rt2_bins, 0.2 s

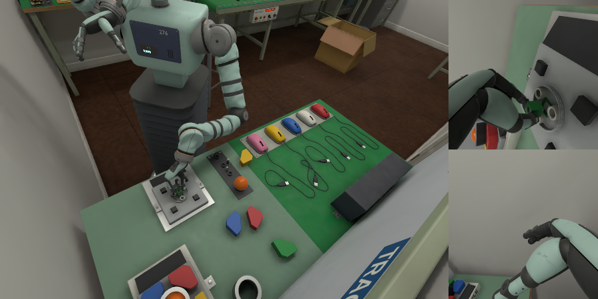R 380 3 460, 68 51 -53, 60 -80 0, 81, tips 13 -10 103, 18 89 104, 3 90 105. L 509 216 61, 36 37 -86, -72 70 0, 5, tips 13 -26 104, 13 -51 106, 5 -37 56. Base. Camera 829 383 742, -63 -5 -78, -20 98 9

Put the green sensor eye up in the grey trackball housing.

0 128 128 128 128 128 128 0 128 128 128 128 128 128 128 128 128 128 128 126 124 124 135 255 128 128 128 128 128 128 128 128 128 128 128 128
